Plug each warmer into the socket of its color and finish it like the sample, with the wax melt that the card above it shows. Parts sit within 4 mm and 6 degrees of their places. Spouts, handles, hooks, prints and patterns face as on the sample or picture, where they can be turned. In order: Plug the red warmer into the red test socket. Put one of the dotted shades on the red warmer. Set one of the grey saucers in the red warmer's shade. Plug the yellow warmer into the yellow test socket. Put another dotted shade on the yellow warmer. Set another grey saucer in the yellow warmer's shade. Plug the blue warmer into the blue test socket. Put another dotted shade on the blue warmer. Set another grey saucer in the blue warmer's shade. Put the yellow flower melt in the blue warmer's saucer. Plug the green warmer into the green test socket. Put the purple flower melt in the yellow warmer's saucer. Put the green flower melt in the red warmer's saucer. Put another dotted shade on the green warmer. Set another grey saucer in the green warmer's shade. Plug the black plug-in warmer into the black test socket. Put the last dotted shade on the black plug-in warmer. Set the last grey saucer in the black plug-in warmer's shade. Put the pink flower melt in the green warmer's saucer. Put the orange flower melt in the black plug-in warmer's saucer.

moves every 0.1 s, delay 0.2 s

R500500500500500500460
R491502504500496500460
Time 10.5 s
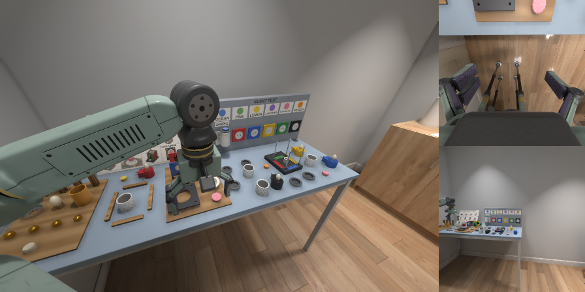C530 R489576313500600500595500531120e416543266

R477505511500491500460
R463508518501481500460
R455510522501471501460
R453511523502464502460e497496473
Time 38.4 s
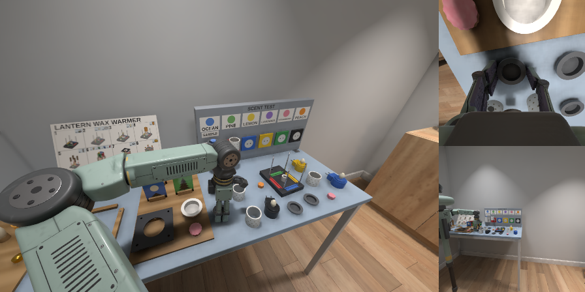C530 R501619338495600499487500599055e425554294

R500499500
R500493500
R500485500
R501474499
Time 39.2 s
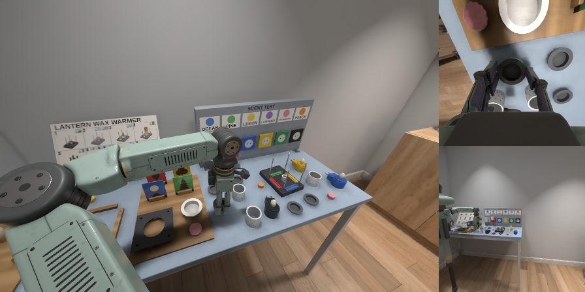C530 R501607338495600499487500599054e426550293

R502480499
R501490500
hold
R500500500
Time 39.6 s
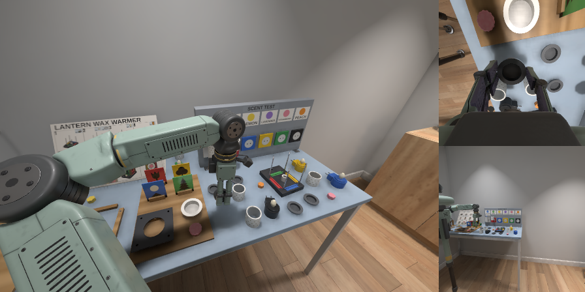C530 R502595337495600499487500599054e428545292

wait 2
B504496500
B512488500
B521479500
B529471500
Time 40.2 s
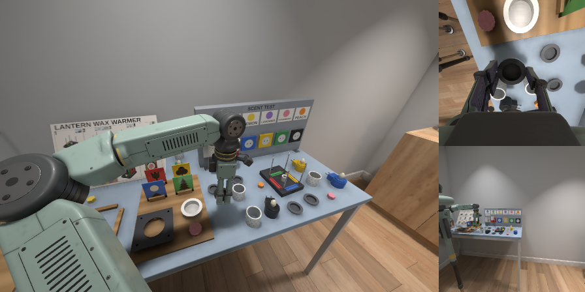C530 R502595337495600499487500599054e428544292

B535466500
B539462499
B540461499
B539461500
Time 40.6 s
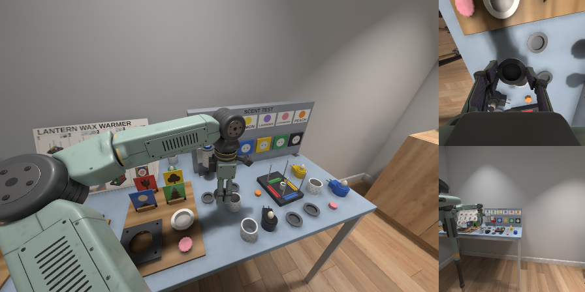C530 R502595337495600499487500599054e428544292

B536465500
B532469500
B525476500
B516483500
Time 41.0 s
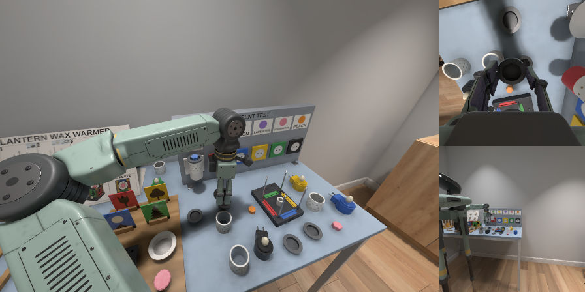C530 R502595337495600499487500599054e428544292

B508492500
hold
hold
hold
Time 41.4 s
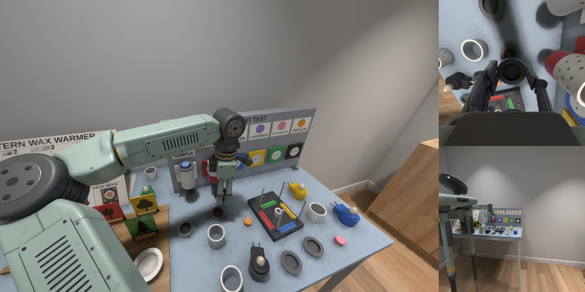C530 R502595337494600499487500599054e428544291

hold
hold
hold
R498485503500509500500
